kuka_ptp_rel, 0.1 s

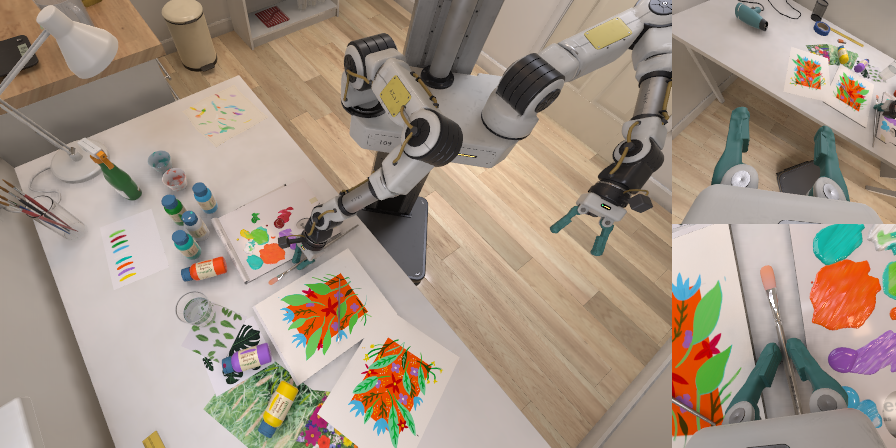R joints -34 77 -38 117 -22 -23 -86, 421 -290 17, 36 -34 -87, -70 -72 0, 7. L joints 129 69 87 143 136 -21 -41, 372 301 296, 74 -36 -57, -43 -90 1, 72. Torso joints 703. Camera 748 -167 909, -46 -4 -89, -16 99 4

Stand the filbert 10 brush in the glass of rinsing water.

R: PTP_REL {A1 -2.61, A2 0.00, A3 0.36, A4 1.76, A5 1.93, A6 -0.28, A7 0.33}
R: GRIP(8.4)
